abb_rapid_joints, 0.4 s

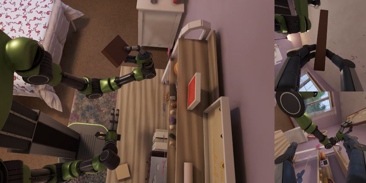R joints -18 1 124 55 -104 -43, 397 112 516, -1 100 6, 19 -6 98, 126, tips 0 -72 146, 12 71 147, -12 70 147. L joints 17 21 93 5 74 2, 439 355 752, -74 -12 66, 64 20 75, 16, tips 0 17 144, 12 -16 147, -12 -16 146. Torso joints 795. Camera 540 -133 1539, -3 35 -94, 100 9 0
T_ROB_R: MoveAbsJ [-17.8,0.8,124.3,55.5,-103.6,-42.9], vmax, fine, tool0;
T_ROB_R: g_MoveTo 125.9;
T_ROB_R: Set_thumb [0.0,-72.4,145.8];
T_ROB_R: Set_index [11.5,70.9,146.9];
T_ROB_R: Set_middle [-11.5,70.5,147.1];
T_ROB_L: MoveAbsJ [16.9,21.2,93.2,4.9,73.8,2.3], vmax, fine, tool0;
T_ROB_L: g_MoveTo 15.8;
T_ROB_L: Set_thumb [0.0,16.8,144.4];
T_ROB_L: Set_index [11.5,-16.0,146.6];
T_ROB_L: Set_middle [-11.5,-16.1,146.4];
Set_torso [794.9];

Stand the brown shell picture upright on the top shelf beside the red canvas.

T_ROB_R: MoveAbsJ [-15.9,-5.6,127.9,42.5,-102.4,-52.2], vmax, fine, tool0;
T_ROB_R: Set_index [11.5,70.3,146.8];
T_ROB_R: Set_middle [-11.5,71.0,147.1];
T_ROB_L: MoveAbsJ [7.1,21.4,93.9,22.2,69.7,-5.8], vmax, fine, tool0;
T_ROB_L: g_MoveTo 0.9;
T_ROB_L: Set_thumb [0.0,-5.9,133.5];
T_ROB_L: Set_index [11.5,4.3,138.1];
T_ROB_L: Set_middle [-11.5,3.7,138.4];
